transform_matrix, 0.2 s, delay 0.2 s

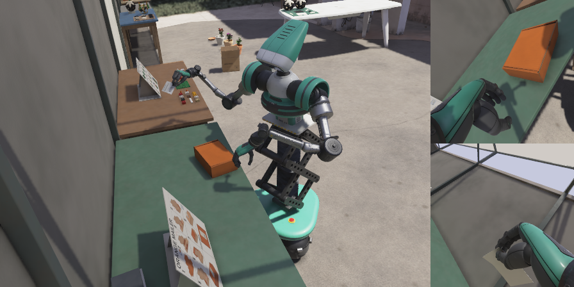R 359 -643 329, 83 8 -55, 52 24 82, 0, tips 15 41 124, 23 53 125, 6 52 125, -10 43 56, -22 42 51. L 457 118 134, -1 3 -100, -66 75 3, 36, tips 15 -22 124, 21 -72 125, 4 -73 125, -12 -74 122, -28 -76 109. Base. Camera 1372 1162 1122, -49 -69 -53, -78 62 -8
right matrix: -0.194 0.515 0.835 0.359 0.967 0.241 0.076 -0.643 -0.162 0.822 -0.546 0.329; gripper: 0.000; thumb: 0.015 0.041 0.124; index: 0.023 0.053 0.125; middle: 0.006 0.052 0.125; ring: -0.010 0.043 0.056; little: -0.022 0.042 0.051
left matrix: -0.754 -0.657 -0.009 0.457 -0.657 0.753 0.034 0.118 -0.016 0.032 -0.999 0.134; gripper: 0.036; thumb: 0.015 -0.022 0.124; index: 0.021 -0.072 0.125; middle: 0.004 -0.073 0.125; ring: -0.012 -0.074 0.122; little: -0.028 -0.076 0.109
base: 0.000 0.000 0.000

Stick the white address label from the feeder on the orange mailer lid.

right matrix: -0.401 0.484 0.778 0.371 0.879 0.442 0.179 -0.533 -0.257 0.755 -0.603 0.301; thumb: 0.017 0.046 0.122; index: 0.023 0.050 0.123; middle: 0.006 0.050 0.124; ring: -0.010 0.044 0.056; little: -0.021 0.041 0.052
left matrix: -0.785 -0.620 0.002 0.475 -0.620 0.785 0.016 0.016 -0.011 0.012 -1.000 0.141; gripper: 0.030; thumb: 0.015 -0.021 0.125; ring: -0.012 -0.072 0.122; little: -0.027 -0.076 0.109
